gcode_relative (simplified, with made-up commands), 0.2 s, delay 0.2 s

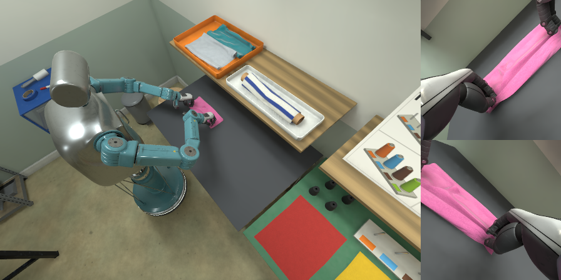R 557 -134 15, 4 0 -100, 100 -1 4, 0, tips 14 44 122, 22 54 124, 4 54 123. L 545 79 15, 3 -1 -100, -100 1 -3, 0, tips 14 -49 121, 20 -56 125, 4 -54 124. Base. Camera 230 -808 1073, 21 47 -86, 79 -60 -13

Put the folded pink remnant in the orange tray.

T1 G91 G1 X3.1 Y-0.5 Z3.0 A0.2 B-2.5 C0.0 S20.8
T1 M100 (thumb) -0.2 -5.7 0.1
T1 M100 (index) 0.0 2.6 0.5
T1 M100 (middle) 0.0 2.9 0.4
